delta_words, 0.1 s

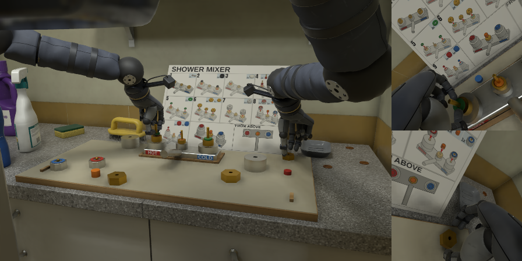R 260 286 862, -1 100 0, 64 0 77, 44, tips 15 17 124, 24 77 125, 7 77 125, -10 41 66, -22 39 59. L -126 258 926, -1 100 0, -29 0 -96, 8, tips 18 -30 106, 18 -63 108, 6 -44 64, -10 -42 57, -21 -41 52. Camera 335, 0 26 97, 100 1 0

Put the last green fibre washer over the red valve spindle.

R right 0 open 1t500500500i500500500m500500500l500500500 L down 3 tipaway 0 close 3t500498499i501504498m500500500r500500500l501501501
